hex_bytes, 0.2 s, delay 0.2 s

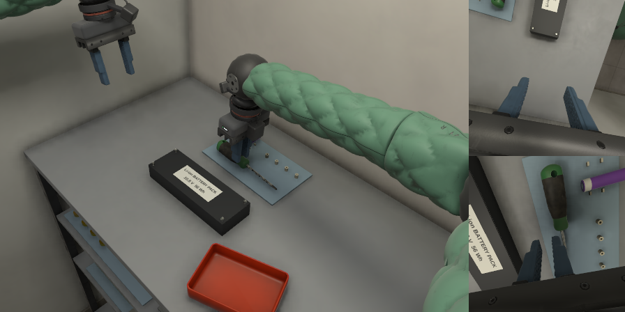R 37 626 705, -4 100 4, 73 0 69, 17. L -235 470 779, 15 98 -13, -70 1 -72, 52. Base. Camera 698, 2 67 74, 100 -4 0

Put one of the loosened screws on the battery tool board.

6AF5F77F180C7C37D5DA6800800800800800800860800800800
